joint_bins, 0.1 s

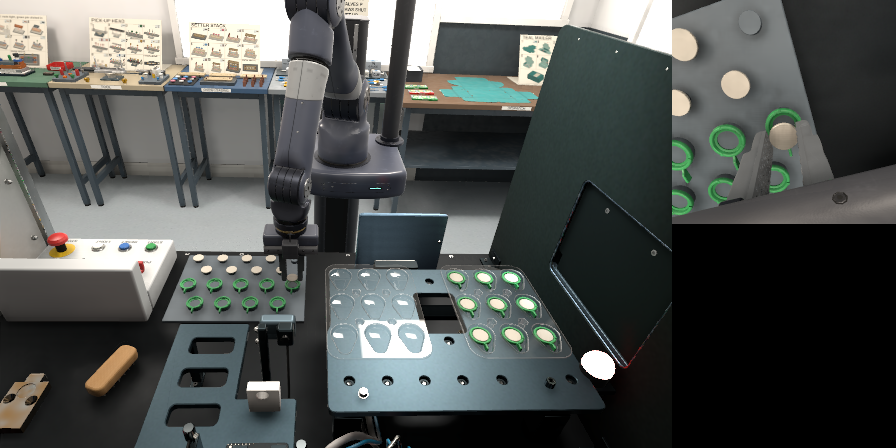R joints 17 52 98 0 30 -18, 456 -121 49, 1 0 -100, -1 100 0, 24. Torso joints 573. Base. Camera 1140 -66 646, -83 4 -56, 3 100 4

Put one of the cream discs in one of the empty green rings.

128 129 128 128 127 128 50 128 128 128 128
